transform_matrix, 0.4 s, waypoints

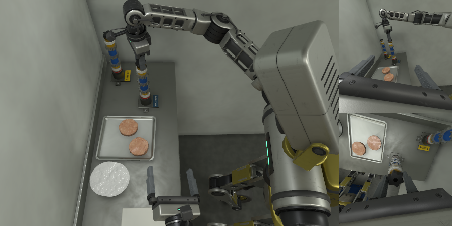R 530 -348 258, 0 0 -100, 51 -86 0, 39. L 370 68 265, 25 -97 -7, -89 -20 -42, 110. Base. Camera 344 304 930, 6 -54 -84, -99 -11 0
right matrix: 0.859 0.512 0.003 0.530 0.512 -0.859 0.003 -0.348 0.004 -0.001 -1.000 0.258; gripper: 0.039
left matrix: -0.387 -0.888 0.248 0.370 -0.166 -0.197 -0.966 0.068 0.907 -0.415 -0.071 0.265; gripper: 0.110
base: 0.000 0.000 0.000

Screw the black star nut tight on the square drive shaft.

right matrix: 0.939 -0.344 -0.003 0.530 -0.344 -0.939 0.000 -0.348 -0.003 0.001 -1.000 0.258; gripper: 0.000
left matrix: -0.387 -0.888 0.248 0.370 -0.165 -0.197 -0.966 0.068 0.907 -0.415 -0.070 0.265
